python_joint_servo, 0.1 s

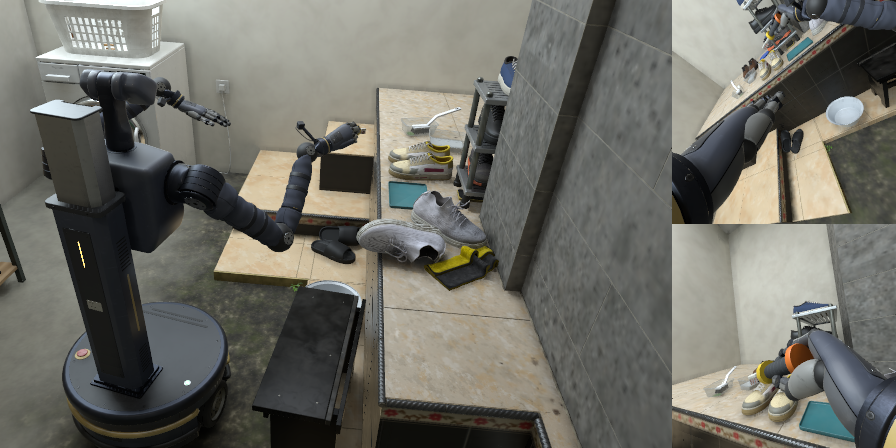R joints 32 29 6 100 -27 -47 78, 664 -510 892, 92 -23 -31, 5 -71 70, 11, tips 16 32 124, 25 64 126, 6 53 124, -10 43 56, -22 41 51. L joints 77 31 -53 81 95 -74 -26, 605 65 817, 6 -19 -98, -32 93 -20, 30, tips 56 -104 74, 27 -144 97, 4 -153 102, -18 -145 97, -40 -123 85. Torso joints 400. Base. Camera -1026 -868 1564, 83 19 -53, 26 -96 6
right.servo_j([0.556, 0.506, 0.112, 1.752, -0.463, -0.824, 1.362])
right.gripper.move(0.011)
right.move_thumb(0.016, 0.032, 0.124)
right.move_index(0.025, 0.064, 0.126)
right.move_middle(0.006, 0.053, 0.124)
right.move_ring(-0.010, 0.043, 0.056)
right.move_little(-0.022, 0.041, 0.051)
left.servo_j([1.352, 0.534, -0.928, 1.421, 1.650, -1.288, -0.447])
left.gripper.move(0.030)
left.move_thumb(0.056, -0.104, 0.074)
left.move_index(0.027, -0.144, 0.097)
left.move_middle(0.004, -0.153, 0.102)
left.move_ring(-0.018, -0.145, 0.097)
left.move_little(-0.040, -0.123, 0.085)
torso.move(0.400)
base.move(0.000, 0.000, 0.000)

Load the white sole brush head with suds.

right.gripper.move(0.000)
right.move_thumb(0.027, 0.066, 0.108)
right.move_index(0.019, 0.033, 0.111)
right.move_middle(0.006, 0.052, 0.123)
right.move_ring(-0.011, 0.042, 0.056)
left.move_middle(0.004, -0.154, 0.102)
left.move_little(-0.040, -0.122, 0.085)
base.move(0.008, 0.000, -0.004)
